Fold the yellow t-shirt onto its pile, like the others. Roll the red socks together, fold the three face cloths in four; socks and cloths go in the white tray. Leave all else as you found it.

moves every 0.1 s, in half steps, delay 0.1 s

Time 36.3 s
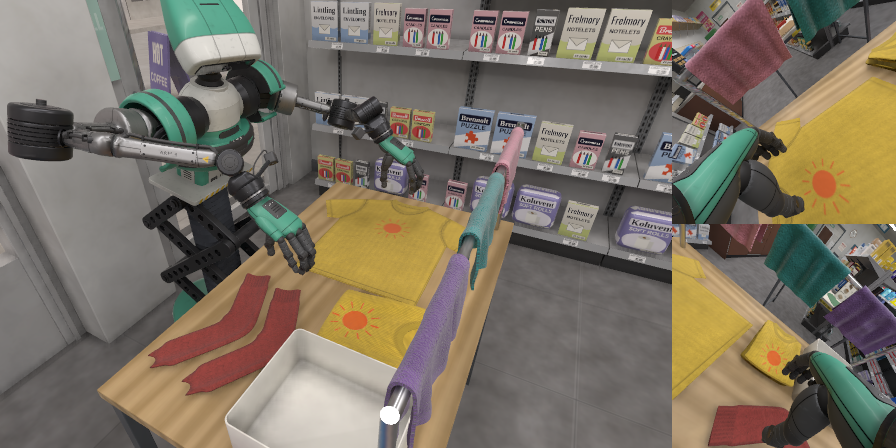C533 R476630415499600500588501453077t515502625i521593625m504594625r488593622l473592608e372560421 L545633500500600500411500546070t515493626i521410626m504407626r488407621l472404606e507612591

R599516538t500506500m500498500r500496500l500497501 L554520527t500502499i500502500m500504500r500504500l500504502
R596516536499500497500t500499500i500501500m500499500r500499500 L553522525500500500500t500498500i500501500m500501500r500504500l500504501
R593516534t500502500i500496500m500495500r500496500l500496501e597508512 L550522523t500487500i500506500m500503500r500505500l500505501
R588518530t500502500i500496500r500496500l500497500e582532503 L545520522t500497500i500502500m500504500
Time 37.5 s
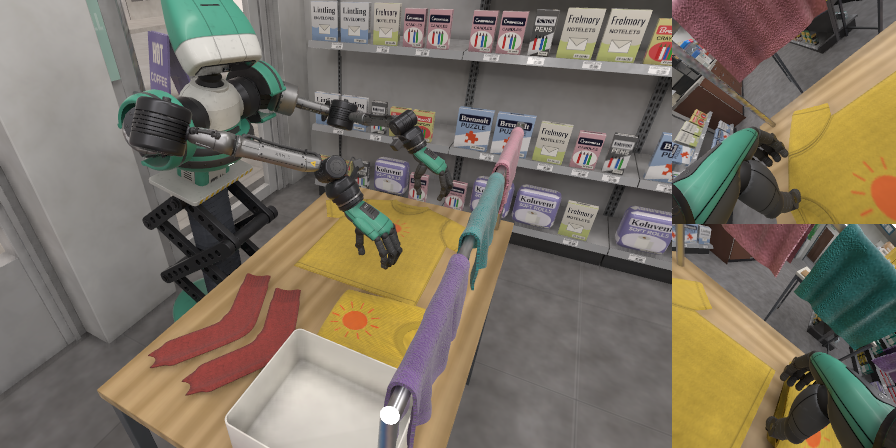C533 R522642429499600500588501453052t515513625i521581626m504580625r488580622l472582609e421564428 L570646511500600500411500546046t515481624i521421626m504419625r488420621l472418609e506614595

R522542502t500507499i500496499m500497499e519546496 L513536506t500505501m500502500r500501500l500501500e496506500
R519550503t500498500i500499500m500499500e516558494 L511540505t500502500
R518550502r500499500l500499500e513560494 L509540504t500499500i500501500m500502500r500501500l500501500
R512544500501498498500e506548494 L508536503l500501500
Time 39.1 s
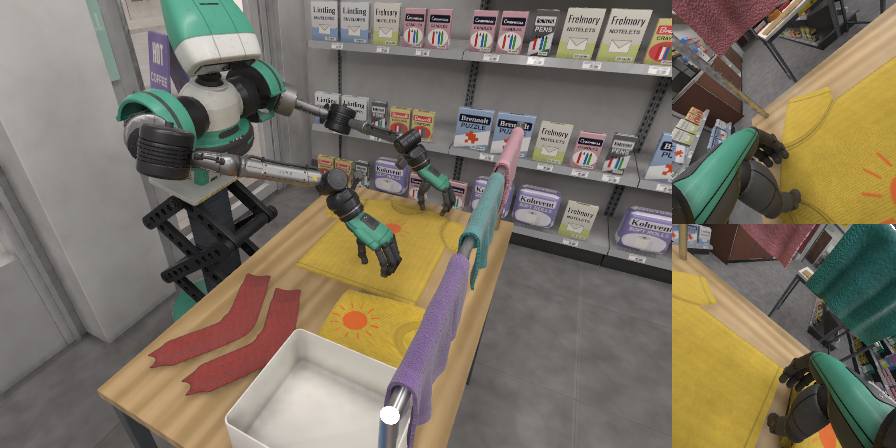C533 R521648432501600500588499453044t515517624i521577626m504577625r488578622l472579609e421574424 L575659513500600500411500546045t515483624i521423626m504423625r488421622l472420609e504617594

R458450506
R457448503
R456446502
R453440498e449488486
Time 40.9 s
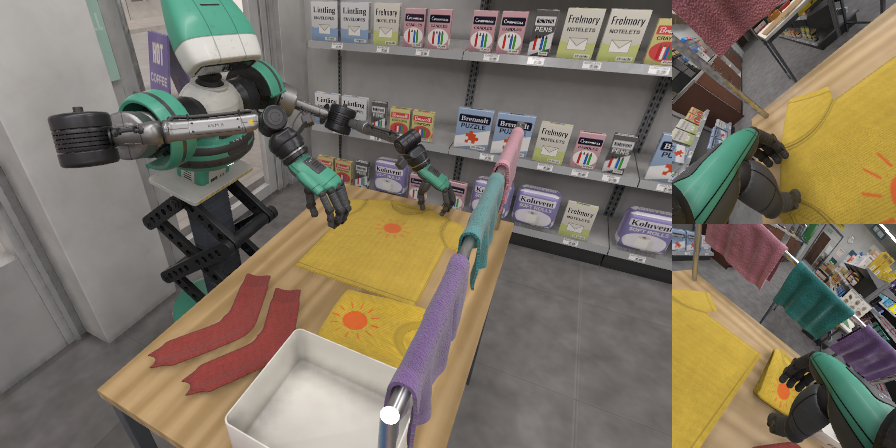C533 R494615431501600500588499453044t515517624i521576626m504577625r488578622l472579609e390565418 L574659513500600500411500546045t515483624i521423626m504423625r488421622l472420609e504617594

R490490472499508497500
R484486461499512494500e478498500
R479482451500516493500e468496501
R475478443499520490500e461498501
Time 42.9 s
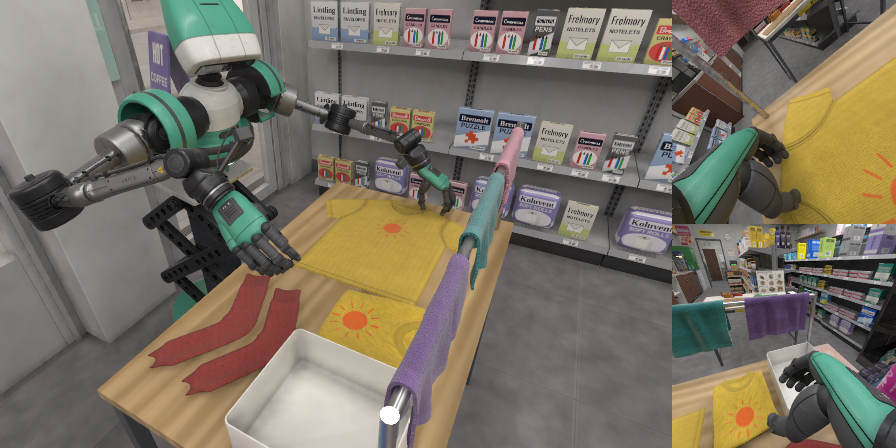C533 R479608392558579520538496407044t515517624i521577626m504577625r488578622l472579609e361598419 L575659513500600500411500546045t515483624i521423626m504423625r488421622l472420609e504617594

R545568534492474528500e574560496
R552564548487466532500
R560546562483464530500
R563522572485466524500
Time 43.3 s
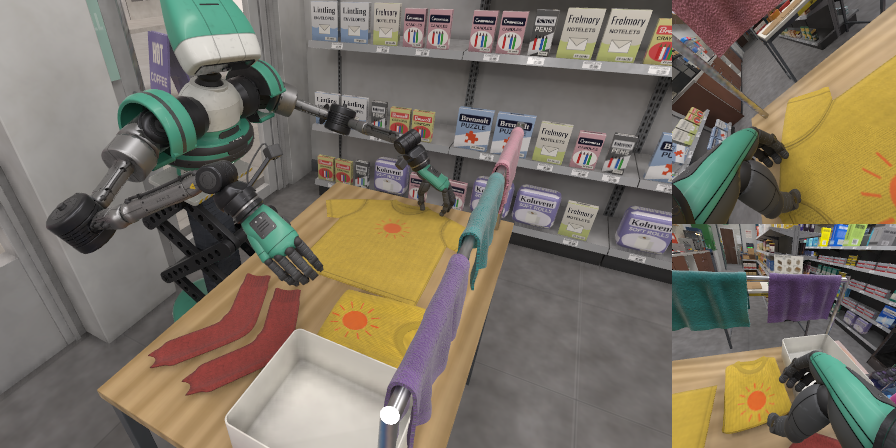C533 R488621399542587527552501415044t515517624i521577626m504577625r488578622l472579609e375610418 L574660513500600500411500546045t515483624i521423626m504423625r488421622l472420609e504617594

R564506574484468521500e589506503
R561494575484468518500e586492503
R557486575482470517500e581484504
R550482570481472514500e576482508
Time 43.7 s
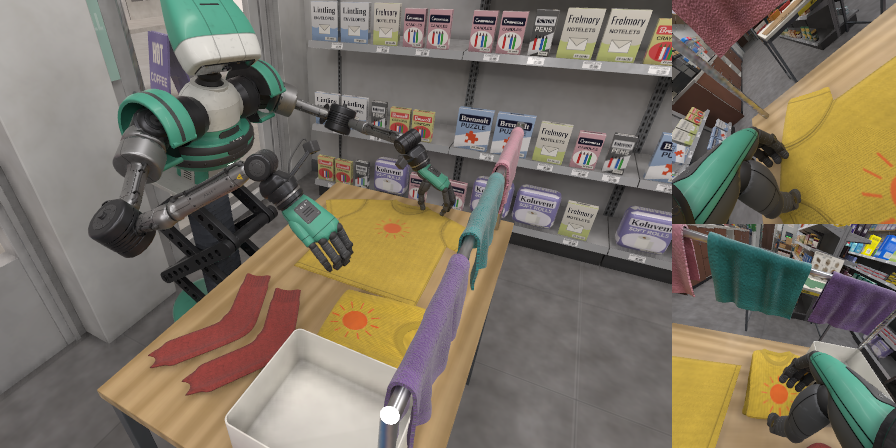C533 R500624414521595524571502429044t515517624i521577626m504577625r488578622l472579609e394612419 L575659513500600500411500546045t515483624i521423626m504423625r488421622l472420609e504617594

R544478564480474513500e567478510
R537476557480476513500e562474511
R530476550481480511500e553474510
R522478543482484510500e544476509
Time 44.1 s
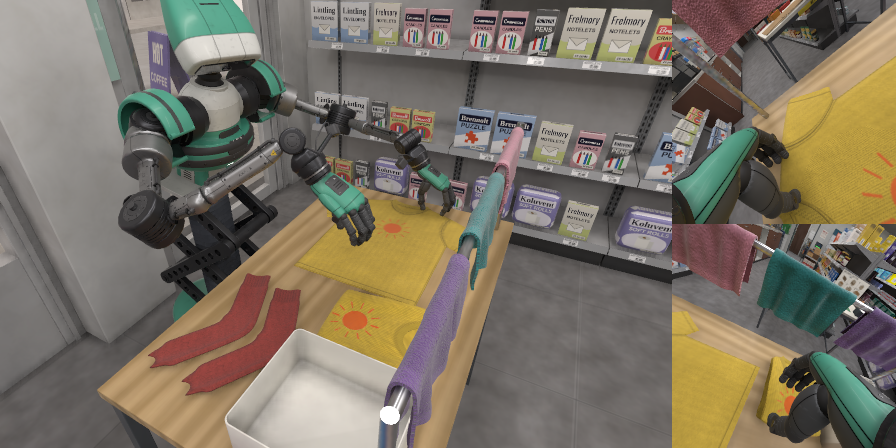C533 R509620427508599513582501443044t515517624i521576626m504577625r488578622l472579609e408608420 L575659513500600500411500546045t515483624i521423626m504423625r488421622l472420609e504617594

R518480535484486506500e535480508
R513484525487490506500e526482507
R508488517491494503500
R505492510496496502500
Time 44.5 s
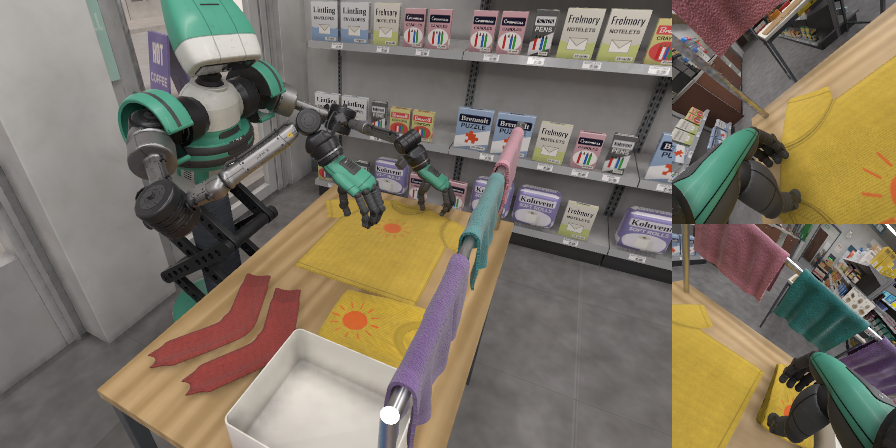C533 R513616434501600502588500452044t515517624i521577626m504577625r488578622l472579609e416604422 L575660513500600500411500546045t515483624i521423626m504423625r488421622l472420609e504617594

hold
hold
hold
R503506499 Lr500501500
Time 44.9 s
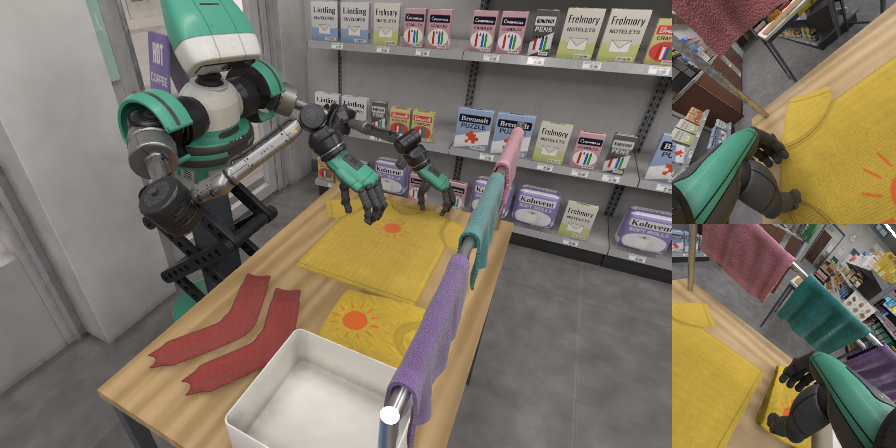C533 R513615435500600500589500454044t515517624i521577626m504577625r488578622l472579609e417603423 L575659513500600500411500546045t515483624i521423626m504423625r488421622l472420609e504617594

R508516498
R515532495
R520546494
R527558491
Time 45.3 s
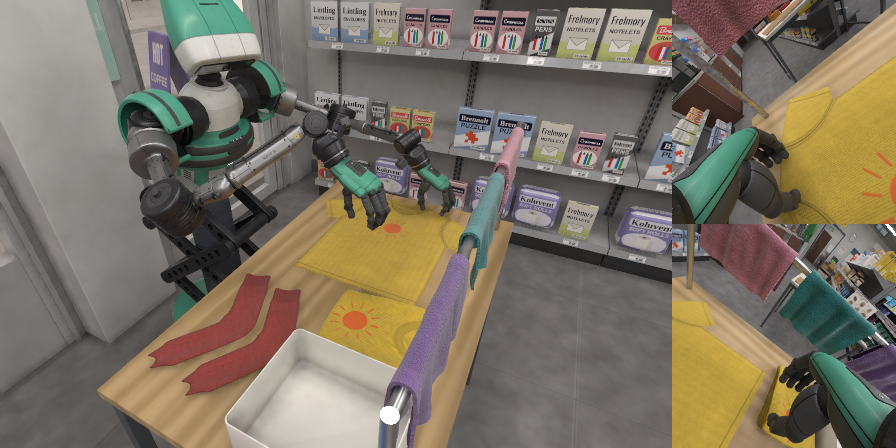C533 R515620434500600500589500454044t515517624i521577626m504577625r488578622l472579609e418604423 L574659513500600500411500546045t515483624i521423626m504423625r488422622l472420609e504617594

R531566492
R533572490
R534574491
R533574490e509518513
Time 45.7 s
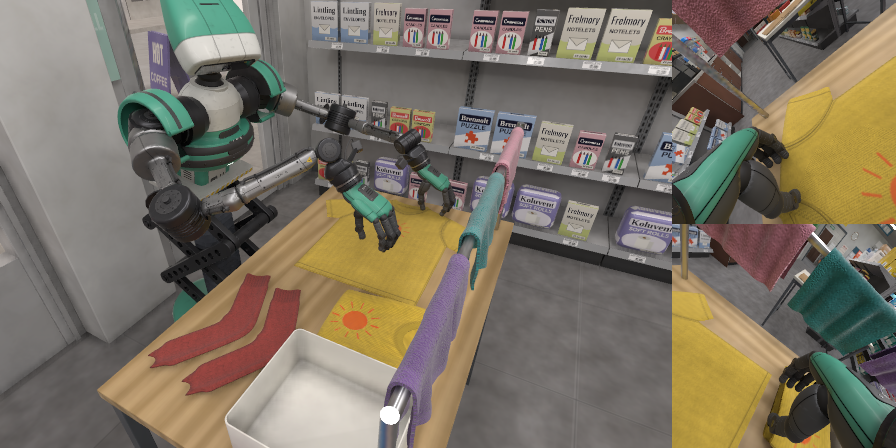C533 R522634433499600501589501454044t515517624i521577626m504577625r488578622l472579609e420609426 L574659513500600500411500546045t515483624i521423626m504423625r488422622l472420609e504617594

R529572492
R522564492 L500502500
R515556495 L500504500
R512548496 L500506500
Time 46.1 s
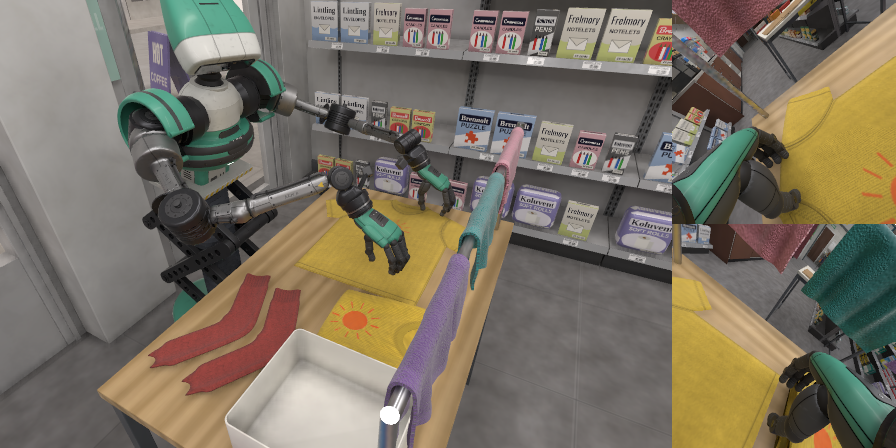C533 R527648431499600501589501454044t515517624i521577626m504577625r488578622l472579609e422613428 L575660513500600500411500546045t515483624i521423626m504423625r488422622l472420609e504617594

R507546497 L499508502
R506542499498500499500 L499510502
R504542498 L500512500
R504538500 L500510500
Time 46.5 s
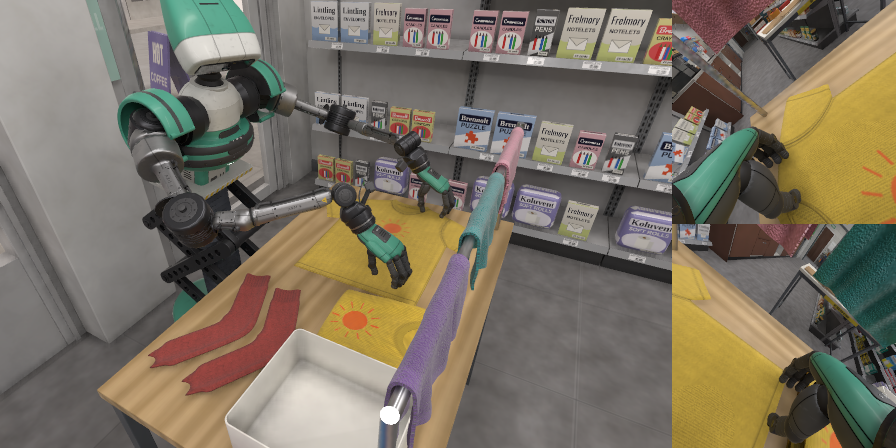C533 R529657430500600500589500454044t515517624i521577626m504577625r488578622l472579609e422616430 L575662513500600500411500546045t515483624i521423626m504423625r488422622l472420609e504618594

R503532499 L500510500
R501524498 L502506501
R501516498 L500506500
hold
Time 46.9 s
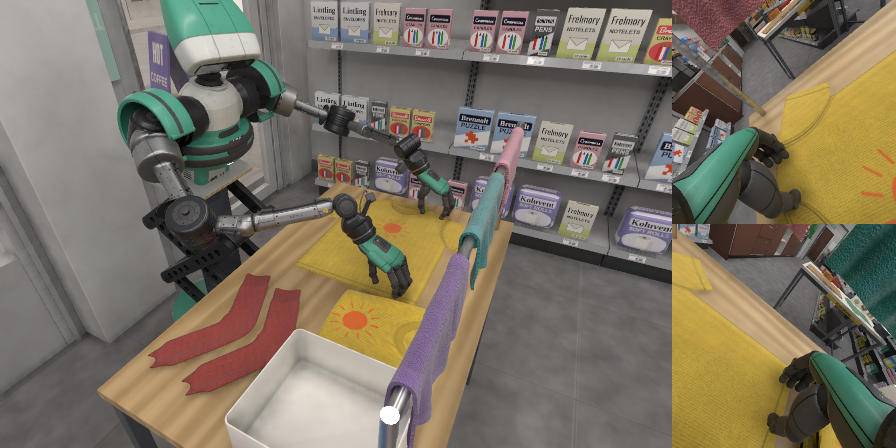C533 R529663430500600500589500454044t515517624i521577626m504577625r488578622l472579609e422618432 L575663513500600500411501546045t515483624i521423626m504423625r488422622l472420609e503618594

hold
Lm499500500
hold
R500500500
hold
R500502500 Li501500499
R500508500 L499504502
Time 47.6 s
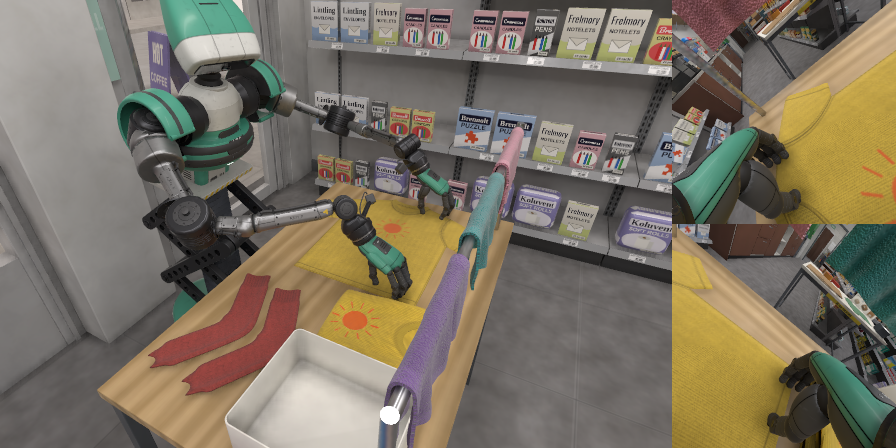C533 R529664430500600500589500454044t515517624i521577626m504577625r488578622l472579609e422619432 L575663513501600499411501546045t515483624i521423626m503423625r488422622l472420609e503618594

R500510500
Lm501499500
hold
R500500500 Li500499501
L500502500
Li499500501
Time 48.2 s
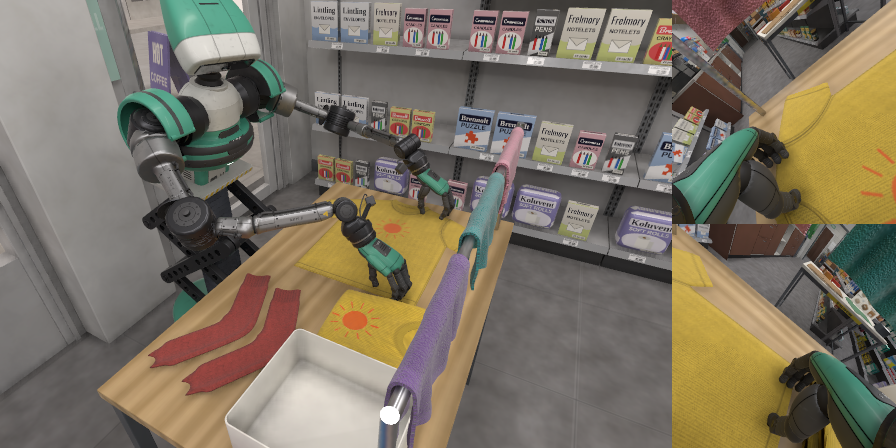C533 R529665430500600500589500454044t515517624i521576626m504577625r488578622l472579609e422619432 L575663513500600500411500546045t515483624i522423625m504423625r488422622l472420609e503618594

hold
R500502500
R500504500
R500504500
Li500499500
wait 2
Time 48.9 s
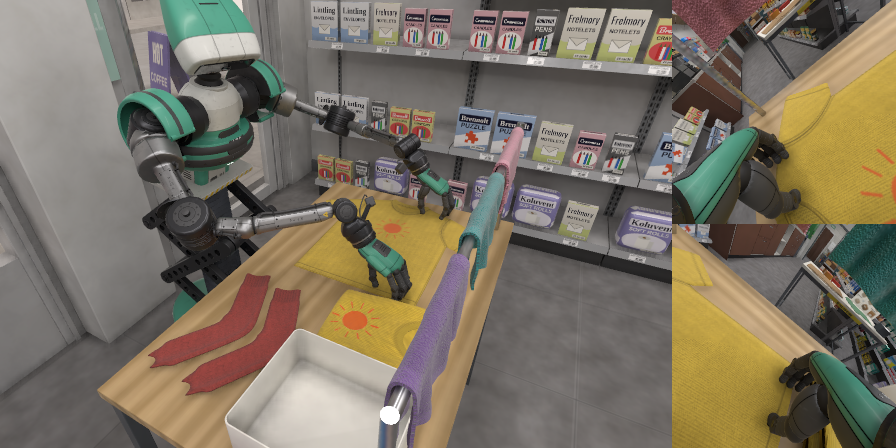C533 R529666430500600500589500454044t515517624i521576626m504577625r488578622l472579609e422619432 L575663513500600499411501546045t515483624i521423626m504423625r488422622l472420609e503618594

Rt500502500i500498500m500498500r500497500l500497500 Lt500497500i500502500m500503500r500503500l500503500
Rt500507499i500495499r500493500l500493500 Lt500492499i500504499m500502500r500506500l500507500
Rt501516497i500491498m500496499 Lt501483497i500509498m500504499
Rt501521496i500488498m500494499r500495500 Lt502477495i500513498m500506499r500505500l500505500
R500502500t502523494i500487497m500493498r500496500l501497500 Lt502477493i500514497m500507498r500504500l500503500
Rt501515496m500493499r500496500l501496500 Lt501485495i500511498m500507499r500505500l500504500
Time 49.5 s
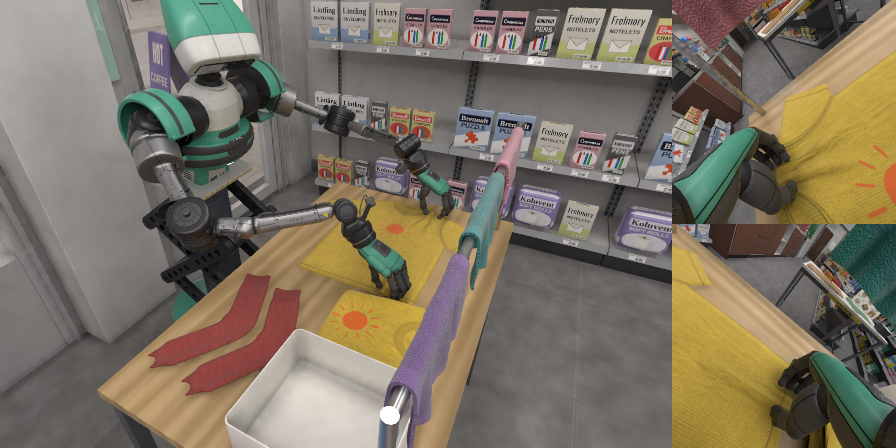C533 R529666430500600500589500454025t516530622i521568624m504573624r488571622l472573609e422620432 L575663513500600500411500546024t516468622i521431624m504427624r488428622l472427609e503618594

Rt501507498i500494499m500494499r500494500l500494500 Lt500494499m500505500r500506500l500506500
Rt500499501m500496500r500494500l500494500 Lt499502502i500502501r500505500
Ri500497501r500495500l500495500 Lm500503500r500505500l500505500
R500500500m500498501r500496500l500496500 Li500502501r500504500l500504500
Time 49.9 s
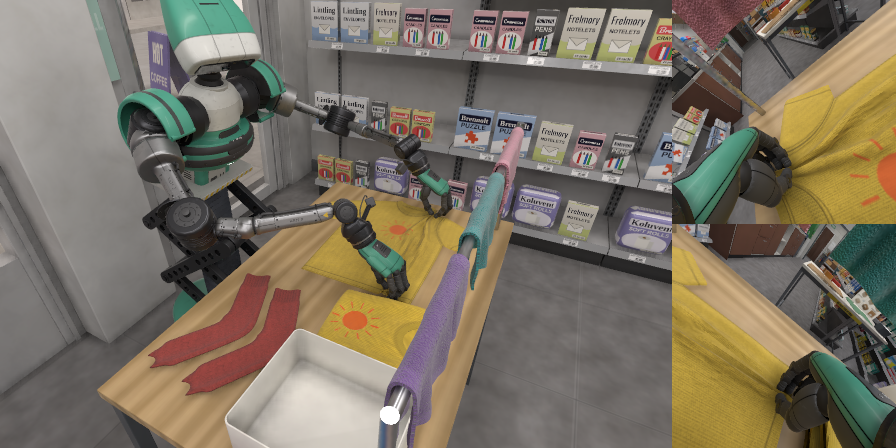C533 R529666430500600500589500454005t517543619i521560623m504565623r488565622l472567609e422620432 L575663513500600500411500546003t517456619i521441623m505434624r488435622l472433609e503618594

Rt500505499i500495499m500497500l500497500 Lt500498500i500503500m500503500r500504500l500504500
Rt500508498i500494498m500495500r500497500l500497500 Lt500496499i500504499m500503500
Rt501514495i499491497m500494499 Lt501491497i499507498m500505500r500502500l500502500
Rt501516493i499489496m500494498r500497500l500498500 L500502500t501486494i499510497m500506499r500502500l500502500
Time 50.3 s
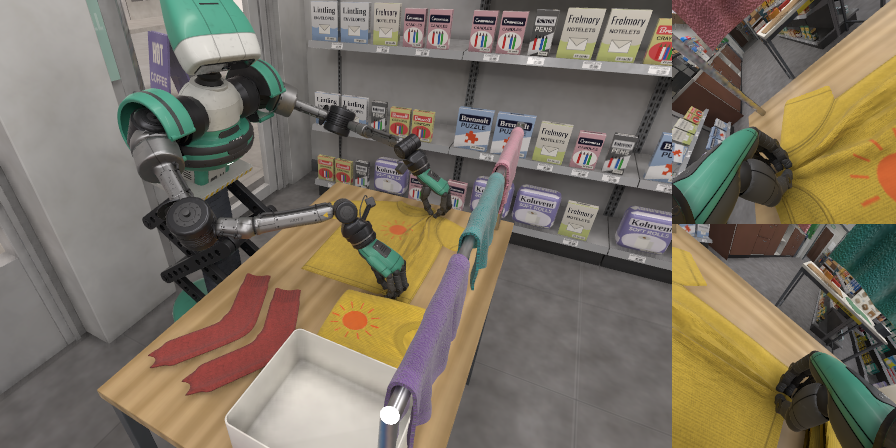C533 R529666430500600500589500454002t517542620i521558624m504562624r488561622l472562609e422620432 L575663513500600500411500546002t517457620i521442624m505437624r488439622l472437609e503618594

Rt502517492i499487495m500495498r500497500l500497500 Lt502483493i499512496m500506499r500503500l500503500
Rt502518491i500486495m500495498 Lt502482492i500513495m500505498
Ri500485495m500495499r500498500l500498500 Lt502481491i500514495m500505498r500503500l500503500
Rt502518491l500498500 Li499515494m500505498r500503500l500503500
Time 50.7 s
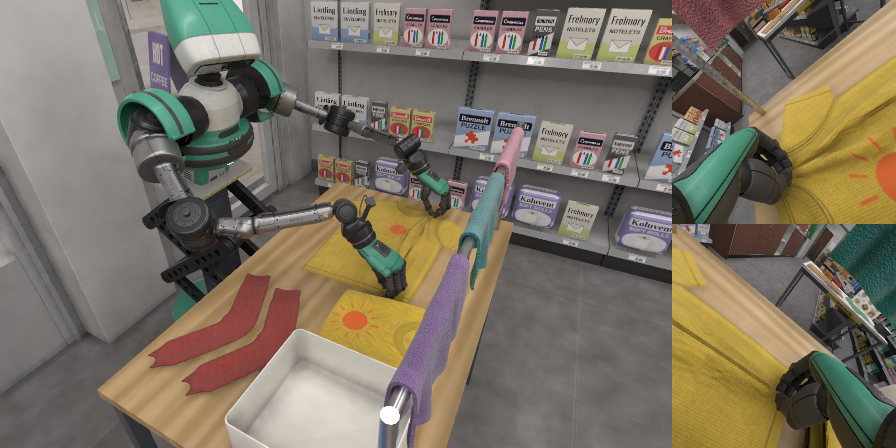C533 R529666430500600500589500454000t517544620i520559624m504558623r488557622l472559609e422620432 L575663513500600500411500546000t517455620i521442624m505442623r488442622l472440609e503618594

Rt502519491i499484495m500495499r500498500 Lt502481490
Ri499484494m500495498r500498500l500498500 Li499516494m500505499
Rt502520490i499483494m500494498r500497500l500498500 Lr500501500l501501500
Rt502521490l500498500
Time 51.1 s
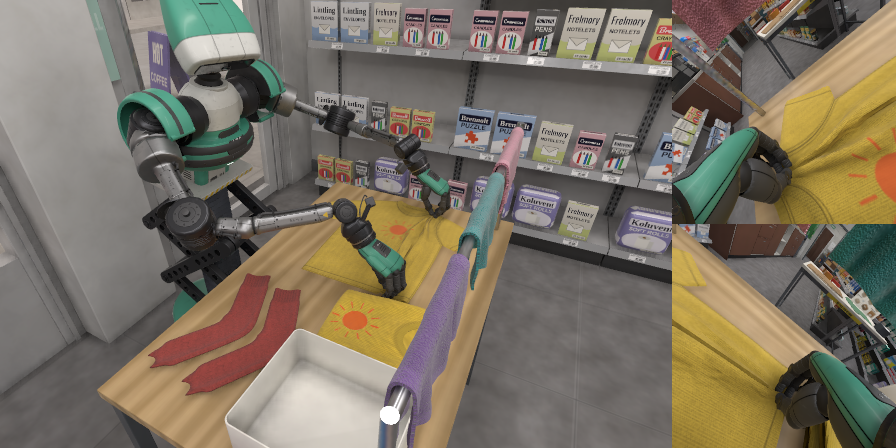C533 R529666430500600500589500454000t516544621i522558625m504557624r488555622l472557609e422620432 L575663512500600500411500546000t516454620i521442625m504444623r488445622l472443609e503618594

Rm501494498 Lt502480490i498517494m500505498r499502500l500502500
Ri497483493m501493497r500499500l500498500
Rt503522489r500498500 Lr500502500
Lt504481491i498517493m500506498l500501500
R500504500i498482493 Lr500501500l500501500
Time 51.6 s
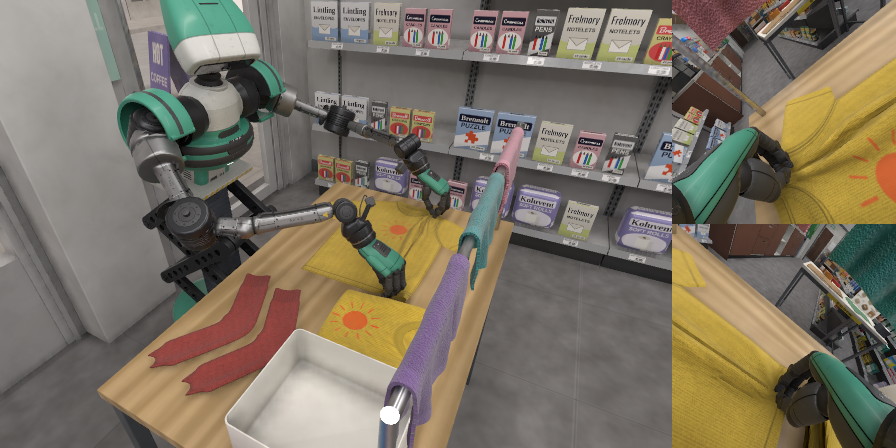C533 R529666430500600500589500454000t516545621i521557625m504556624r488552622l472554609e422620432 L575663512500600499411500546000t515452620i522444625m504445624r487447622l472445609e503618594

Rm500492497 Lt504480490r500501500
Lm501507497r500501500l500502500
R501502498l501499500 L499502502t504480489i497518492r500501500
R501498498t503523489i499481492r500499500 L499498502r500501500
R498492499 L502492501
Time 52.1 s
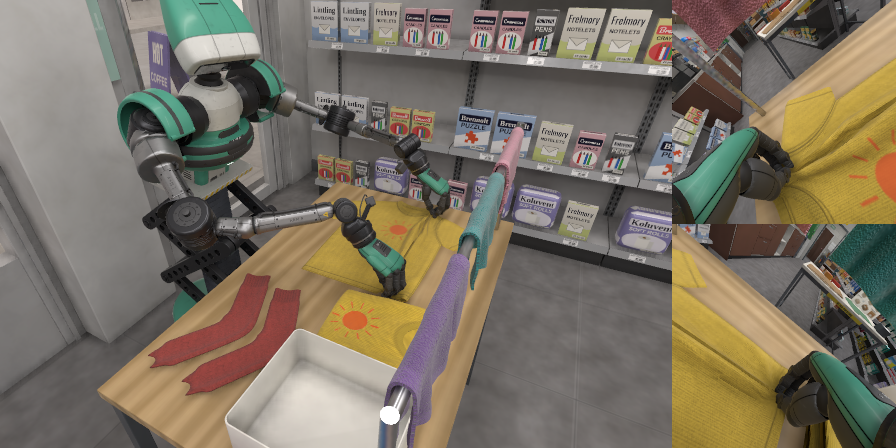C533 R529666430500600500589500454000t515545621i520557626m504556624r488551622l472553609e422620432 L575663513500600500411500546000t514452620i521444625m504445624r487449622l472447609e503618594

R498484499l500499500 L502484501
R498476499t504523488m501491497 L500478500
R500472500r500499500 L499474502
R500470500i502480492m501491496l500499500 L500470500
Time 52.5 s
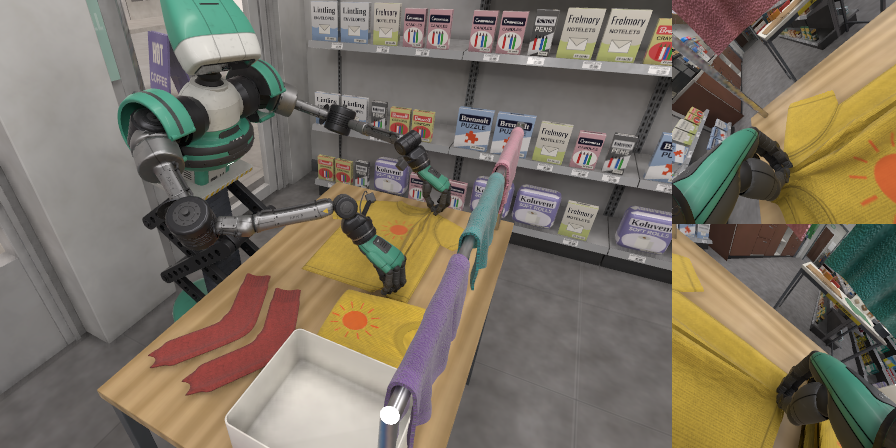C533 R529662430500600500589500454000t514545622i518557626m504556625r488550622l473552609e422619432 L575660513500600500411500546000t514452620i520444625m504445624r487449622l472448609e504617594

R500468500e501484491 L500468500
R500462500499500497500t504524488m500490496 L500462500499500497500
R500456500498500496500 L502456501498500496500
R500446500497500493500i498480491m500491496r500499500 L502448501496500495500
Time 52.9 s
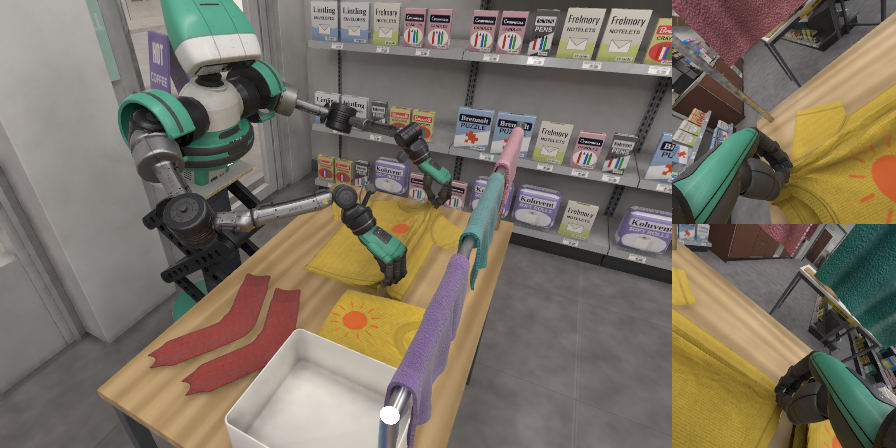C533 R529656430501600500589499454000t516547621i521557626m504555625r488550622l472551609e423616430 L575653513501600499411501546000t513452620i520444625m504445624r487449622l472448609e505616594

R500442500497500493500m501491495l500499500 L500444500497500493500e506478509
R500440500497500493500t503522488 L500440500497500493500
R501438498495500492500i493484493m501490495 L500436500497500493500
R500438500495500492500 L500438500495500492500
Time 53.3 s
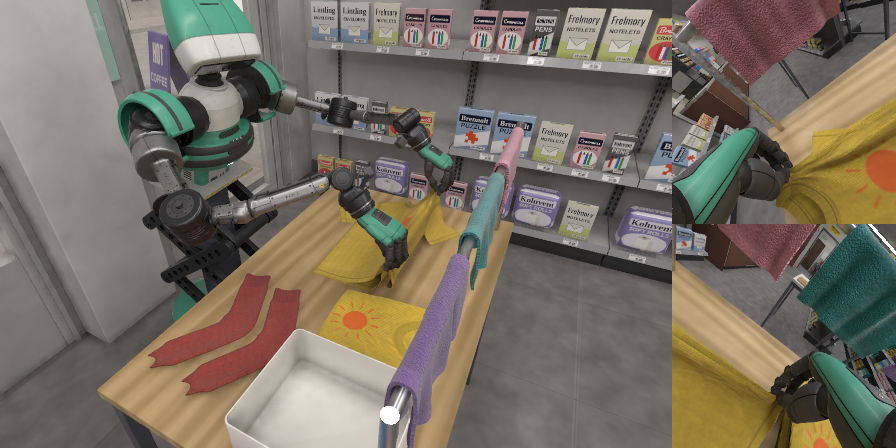C533 R530644430506600497588494454000t516548621i527552625m504555626r488549622l472551609e422613429 L575642513505600497412506546000t513452620i520444625m504445624r487449622l472448609e506612596

R500436500495500492500 L501436498497500491500
R500438500495500492500i500482492 L503438499497500491500
R501440498495500492500r500499500 L502438501495500492500
R501442498495500492500 L502444501495500492500
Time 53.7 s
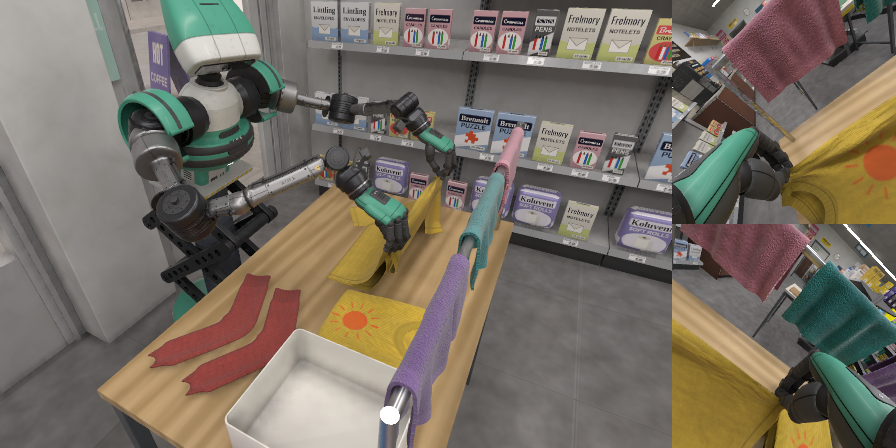C533 R530632430512599494588487454000t512550620i521551625m504556626r488549622l472550609e422610427 L576629512512599494412513546000t513452620i520444625m504445624r487449622l472448609e507609597

R500448500495500492500l500499500e500480493 L500448500495500492500
R500456500497500493500i497490495e495482492 L500454500497500493500
R500462500497500493500 L500462500497500493500
R500472500t504517491i496492496 L500472500
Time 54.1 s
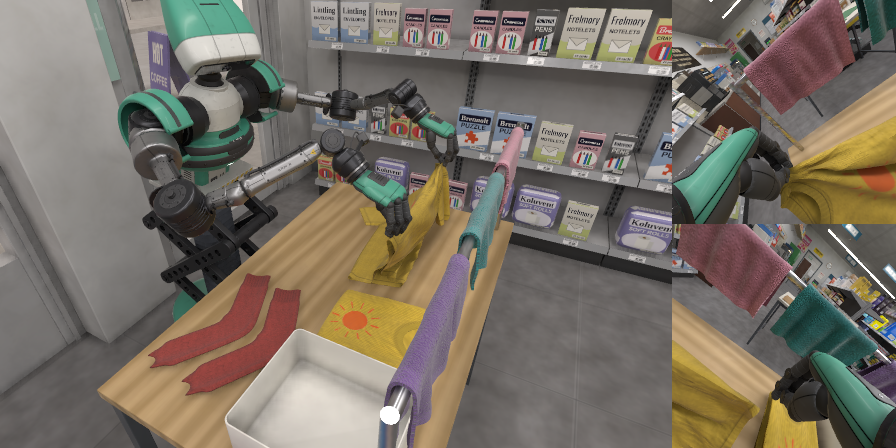C533 R531621429517598491587481454000t515555618i525544622m504553625r488548622l472550609e422606426 L576619512516598492413518546000t513452620i520444625m504445624r487449622l472448609e507606598

R500480500t503513493i495494497 L500480500
R500488500498500499500 L500488500498500499500
Ri497491495r500503500l500503500
Ri498489495
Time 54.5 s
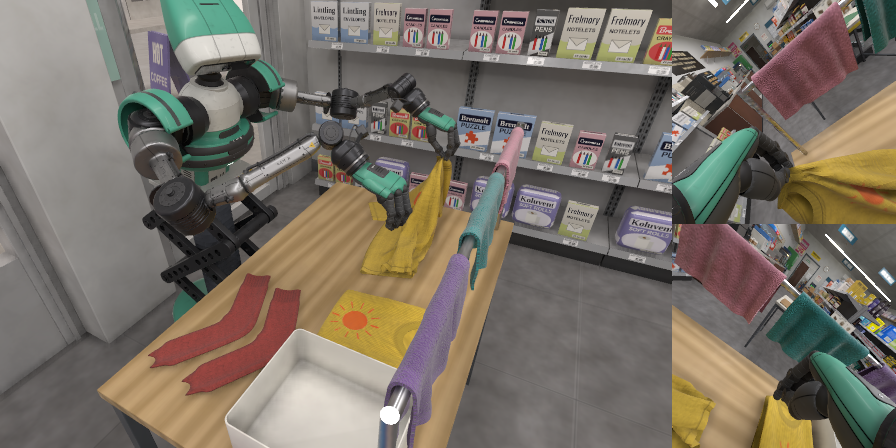C533 R531618429518598490587479455000t514557618i521547623m503552624r488548622l472550609e423605426 L576615512518598490413521545000t513452620i520444625m504445624r487449622l472448609e508605597

Rt504509495i498491496m501494497l500503500
Rt501501499i497498499m500496498
Rt500493503i498502500m500499500
Rt500487506i501504502m500501501
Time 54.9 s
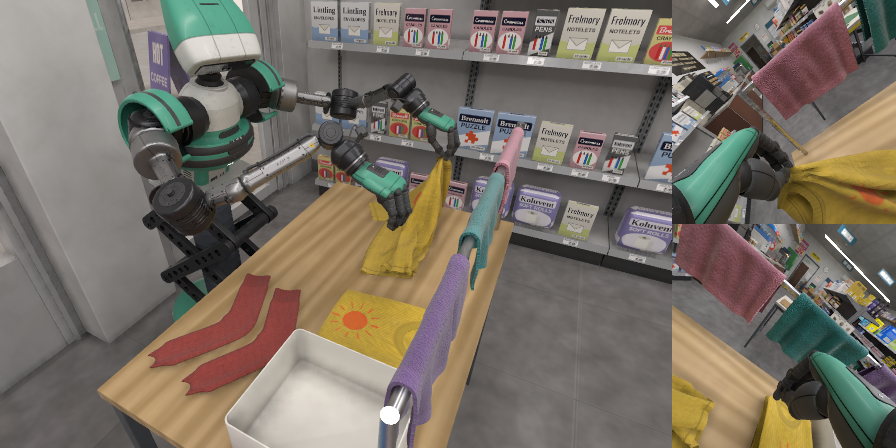C533 R531618429518598490587479455000t514557617i521547623m503552624r488551622l472553609e422605426 L576615512518598490413521545000t513452620i520444625m504445624r487449622l472448609e508605598

Rt500487505
Rt499487504i501504502
Rt499488503i501502501m501500500
Rt498488503i502503501
Ri502504502
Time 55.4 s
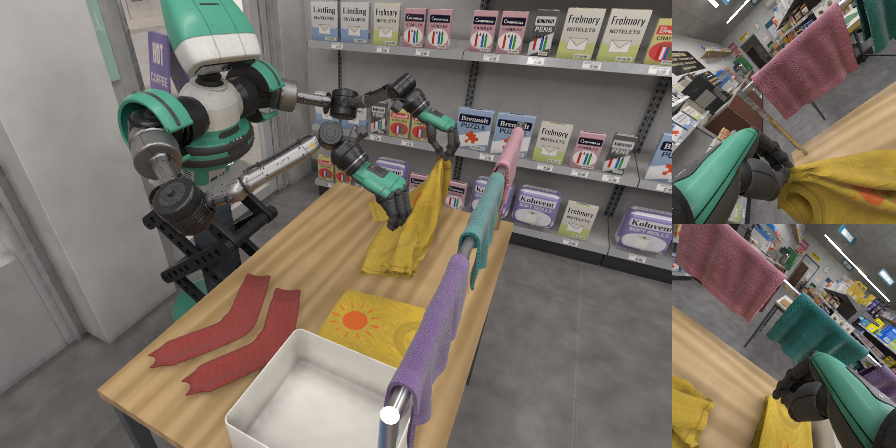C533 R531618429518598490587479455000t514555617i522547624m503551625r488551622l472553609e422605426 L576615512518598490413521545000t513452620i520444625m504445624r487449622l472448609e508605598

Rt497489503m500501501
Ri502505502
Rt496489503
R501502503i502505501m500503501r500501500
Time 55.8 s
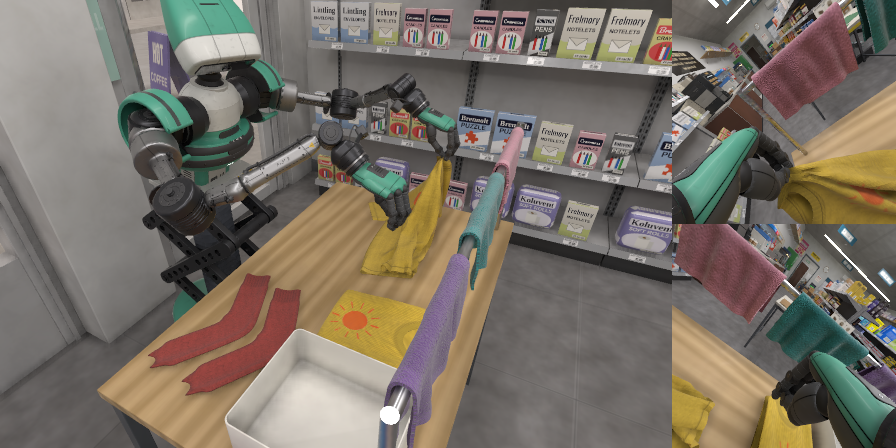C533 R531618429518598490587479455000t514553617i524547624m504550624r488551622l472553609e422605426 L576615512518598490413521545000t513452620i520444625m504445624r487449622l472448609e508605598

R502506504502500501500t496487503i503509502m500505501r500503500l500503500
R506512509t495481503i504514503m499508501r500507500l500507500
R510518511502500504500t495480503i504515504m499508501r500507500l499508500
R514526516503500507500i503511502m499508501r500508500l500507500
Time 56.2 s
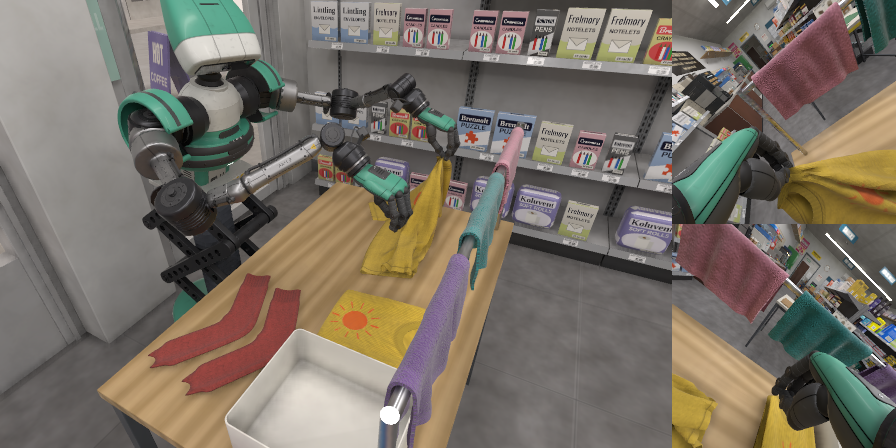C533 R532620430518598491587480454000t513543618i526556626m503554625r488555622l472557609e423605427 L576615512518598490413521545000t513452620i520444625m504445624r487449622l472448609e508605598

R516530520505500508500t499491502i500506502m501507501r500507500l500506500
R518536524505500508500t501493503i499506501m501508501r500507500l501507500
R520540525505500508500t502495503i498504500
R520544525505500508500t503495502i497503499m500505500r500505500l500505500
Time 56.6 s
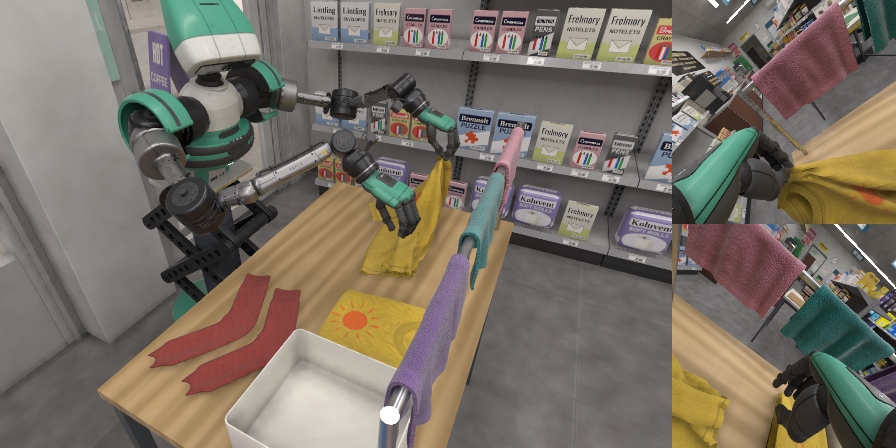C533 R535626434512599494588486454020t510529621i527565629m504563626r488564622l472566609e427607430 L576615512518598490413521545000t513452620i520444625m504445624r487449622l472448609e508605598

R520544525505500508500i498505499m500504499l500504500
R520544525503500507500t502497501i498503499m500504500r500504500l500504500
R521544523503500507500t501496501i498503499m500504500r500504500l500504500
R518542521503500507500t501496501i498503499m500504500r500504500l500504500
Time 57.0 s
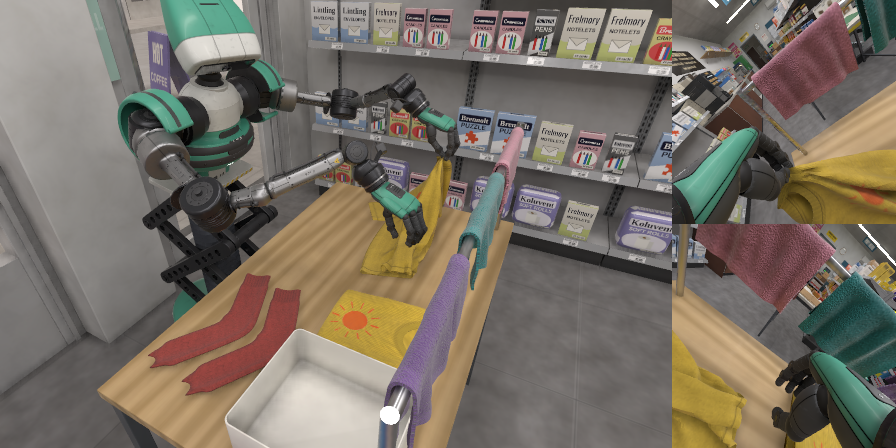C533 R539636439507600496588493454029t513525623i524569627m504568625r488569622l472571609e432609434 L576615512518598490413521545000t513452620i520444625m504445624r487449622l472448609e508605598

R515540517503500507500t501496501i498504499m500504500r500504500l500504500
R512538515502500504500t501496501i499504499m500504500r500504500l500504500
R510536511
R508536510502500501500i499502500m500502500r500502500l500502500
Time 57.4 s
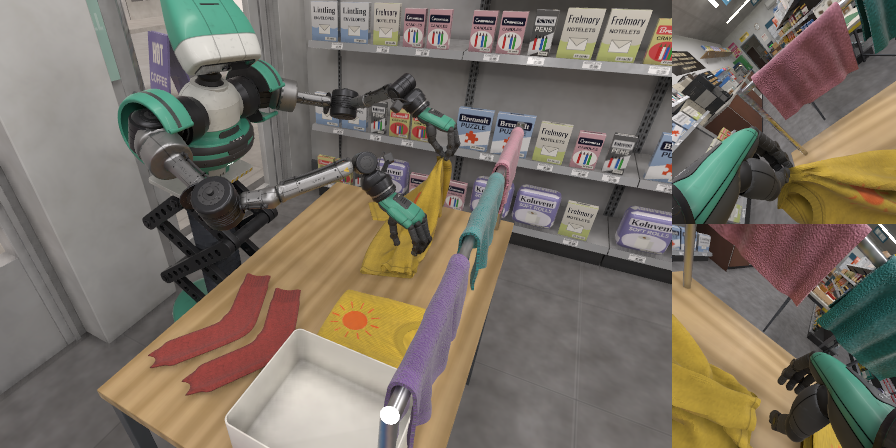C533 R542644443503600499589497454038t514520624i522573626m504573625r488574622l472576609e436611438 L576615512518598490413521545000t513452620i520444625m504445624r487449622l472448609e508605598

R509538508502500504500t501499500i499501500e508504510
R508538510t501498500i499502500m500502500r500502500l500502500e508502510
R507534507
R505526503500500500500t500498500i500502500m500502500r500502500l500502500
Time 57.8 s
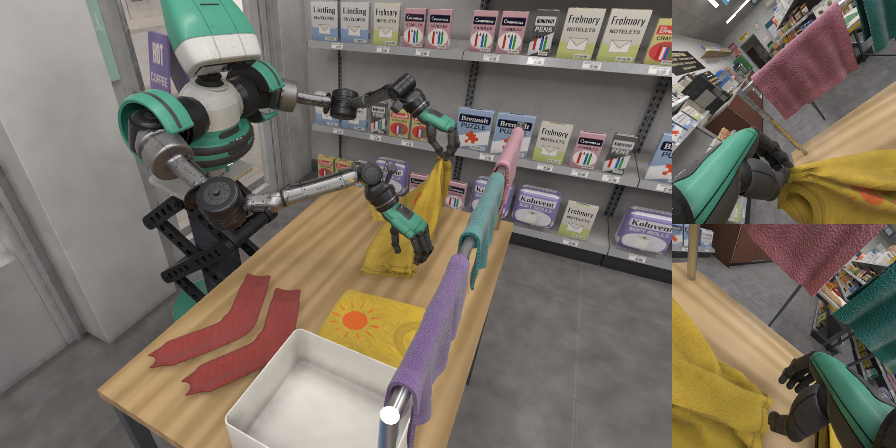C533 R544652445501600500589499454042t515519624i521575626m504575625r488576622l472578609e437612441 L576615512518598490413521545000t513452620i520444625m504445624r487449622l472448609e508605598

R502520504
R502510504502500501500
R501504503
R500500500
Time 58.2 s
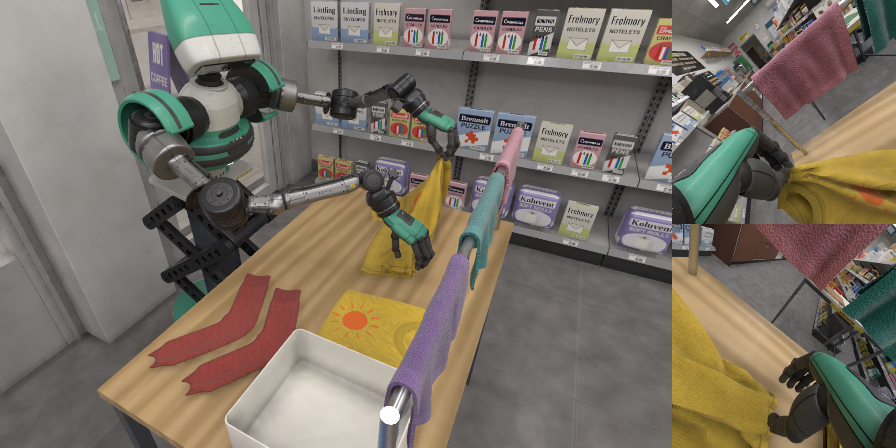C533 R544655446500600500589500454044t515517624i521577626m504577626r488577622l472579609e438613442 L576615512518598490413521545000t513452620i520444625m504445624r487449622l472448609e508605598

hold
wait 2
R501504503
R500508504
R500516507
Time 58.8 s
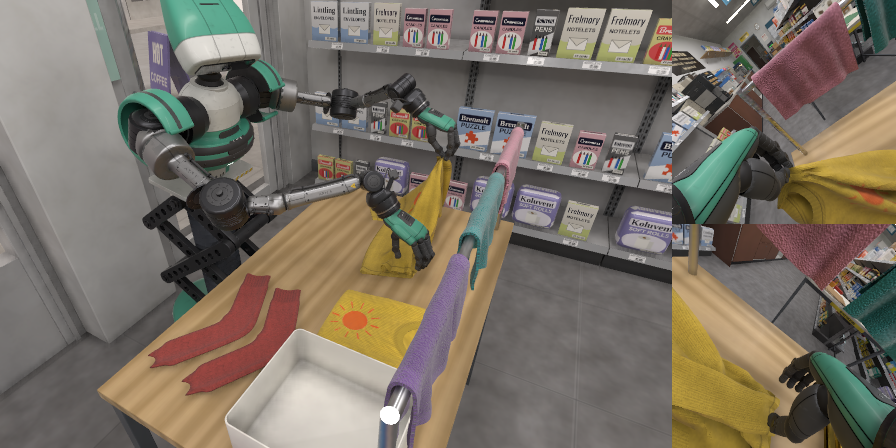C533 R544656446500600500589500454044t515517624i521577626m504577626r488577622l472579609e438613442 L576615512518598490413521545000t513452620i520444625m504445624r487449622l472448609e508605598

R501522510
R502526511
R501524510
R500520507
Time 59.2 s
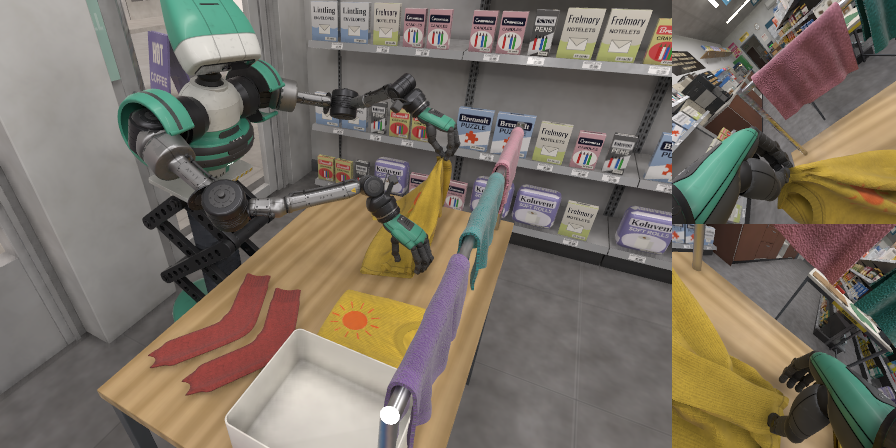C533 R545661448500600500589500454044t515517624i521577626m504577626r488577622l472579609e438615444 L576615512518598490413521545000t513452620i520444625m504445624r487449622l472448609e508605598

R500514507
hold
hold
hold
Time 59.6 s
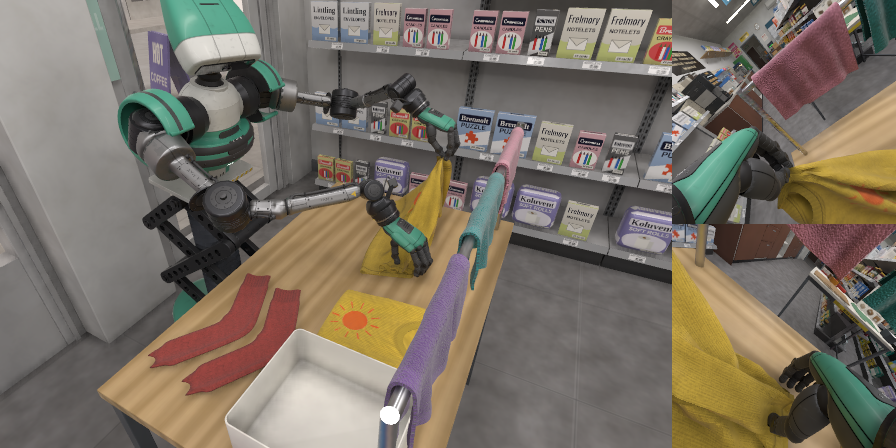C533 R545663449500600500589500454044t515517624i521577626m504577626r488577622l472579609e438616445 L576615512518598490413521545000t513452620i520444625m504445624r487449622l472448609e508605598

R500500500
Rt500502500i500497500m500497500r500498500l500498500
Rt500505500m500498500r500493500l500493500
Rt500502500i500497500m500498500r500498500l500498500
Rt500501500i500498500r500495500l500495500
Rt500505499i500496499m500497499r500495500l500495500
Rt501510499i500494499m500496499
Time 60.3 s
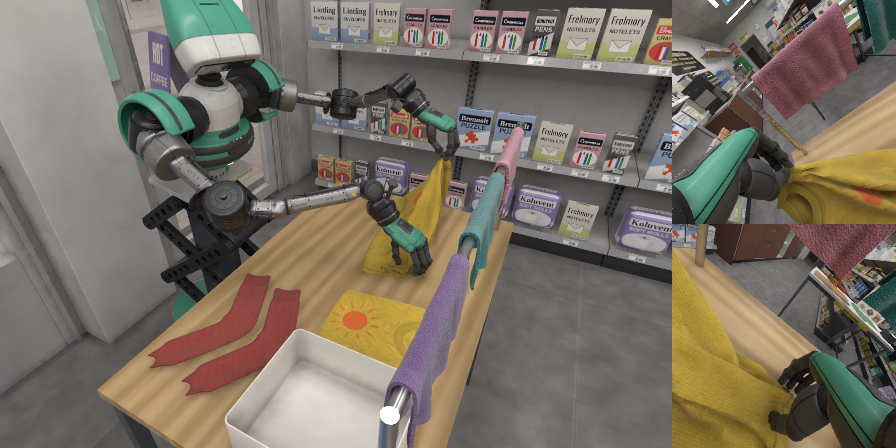C533 R545663449500600500589500454039t515520624i521573626m504575625r488573622l472575609e438616445 L576615512518598490413521545000t513452620i520444625m504445624r487449622l472448609e508605598

Rt501511498i500494499
Rt501509498i500495499m500497499r500498500l500498500
Rt500506499i500495499m500496500r500497500l500497500
Rr500497500
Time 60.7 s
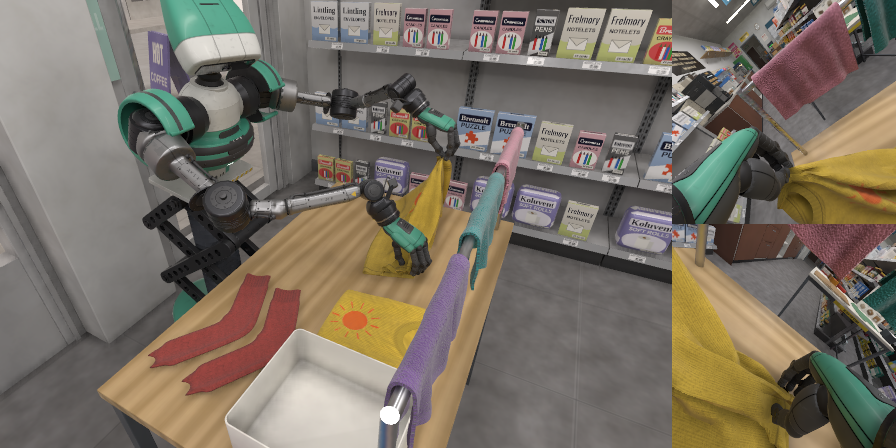C533 R545663449500600500589500454023t516530623i521567625m504571624r488568622l472570609e438616445 L576615512518598490413521545000t513452620i520444625m504445624r487449622l472448609e508605598

Rt500503500i500497500r500497500l501497500
Rt500503500i500497500m500497500r500497500l501497500
Rt500503500i500497500r500497500l500497500
Rt500504500i500497500m500497500r500497500l500497500
